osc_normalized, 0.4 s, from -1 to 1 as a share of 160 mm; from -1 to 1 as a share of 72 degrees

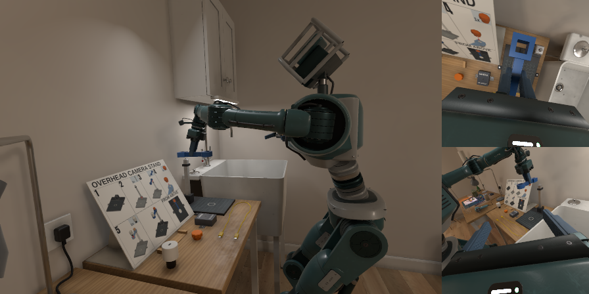R 273 -347 1068, 53 83 -16, 84 -53 0, 110. L 611 -6 1025, 30 2 -95, 8 -100 0, 17. Base. Camera 44 946 1169, 40 -91 -11, -92 -39 -5

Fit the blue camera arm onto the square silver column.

[0.000, 0.000, 0.000, 0.000, 0.000, 0.000, -1.00, 0.017, -0.067, -0.001, -0.002, 0.000, 0.002, 1.00, 0.000, 0.000, 0.000]
